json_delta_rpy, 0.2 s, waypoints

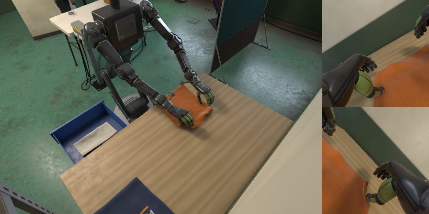R 769 -104 855, 53 2 -84, 81 27 52, 58, tips 15 10 124, 21 83 125, 4 83 126, -13 83 122, -28 85 109. L 737 109 845, 50 -18 -85, -86 0 -51, 59, tips 15 -9 124, 21 -83 126, 4 -82 125, -13 -83 121, -27 -85 110. Base. Camera 1214 -682 1849, -50 42 -76, 68 73 -5

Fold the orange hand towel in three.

{"right": {"position": {"x": -1.4, "y": 0.2, "z": 2.7}, "rotation": {"roll": 1.0, "pitch": 0.6, "yaw": -1.0}, "grip": 0.60, "thumb": {"thumb_x": 0.1, "thumb_y": 0.3, "thumb_z": 0.1}, "index": {"index_x": 0.0, "index_y": 0.7, "index_z": -0.1}, "middle": {"middle_x": 0.1, "middle_y": 1.3, "middle_z": -0.1}, "ring": {"ring_x": 0.1, "ring_y": 1.4, "ring_z": 0.0}, "little": {"little_x": 0.2, "little_y": 0.5, "little_z": -0.2}}, "left": {"position": {"x": 0.4, "y": -0.6, "z": 4.2}, "rotation": {"roll": -0.1, "pitch": 0.2, "yaw": 0.0}, "thumb": {"thumb_x": 0.0, "thumb_y": -1.3, "thumb_z": 0.0}, "index": {"index_x": 0.1, "index_y": -0.9, "index_z": 0.1}, "middle": {"middle_x": -0.2, "middle_y": -1.4, "middle_z": 0.1}, "ring": {"ring_x": -0.6, "ring_y": 0.2, "ring_z": 0.0}, "little": {"little_x": 0.1, "little_y": -0.2, "little_z": 0.0}}, "base": {"forward": -0.7, "left": 0.2, "turn_left": 0.0}}
